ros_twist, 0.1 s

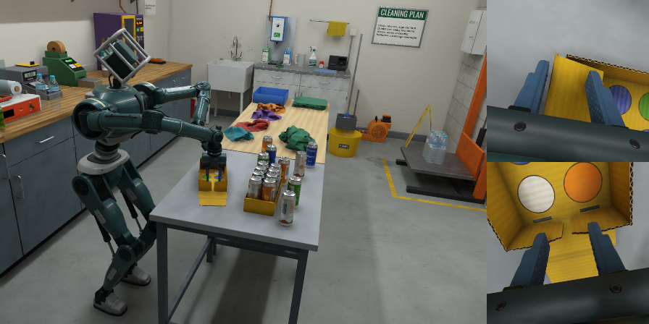R 542 -35 892, 2 0 -100, 93 36 1, 44. L 484 213 897, 57 22 -79, 37 -93 1, 41. Base. Camera 1101 -1555 1659, -25 89 -39, 95 29 7

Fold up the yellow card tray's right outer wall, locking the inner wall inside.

right_twist: {linear: {x: 0.000, y: 0.000, z: 0.000}, angular: {x: 0.00, y: 0.00, z: 0.00}}
right_gripper: {position: 0.045}
left_twist: {linear: {x: 0.008, y: -0.011, z: -0.036}, angular: {x: -0.02, y: -0.01, z: -0.01}}
left_gripper: {position: 0.036}
cmd_vel: {linear: {x: 0.000, y: 0.000}, angular: {z: 0.00}}
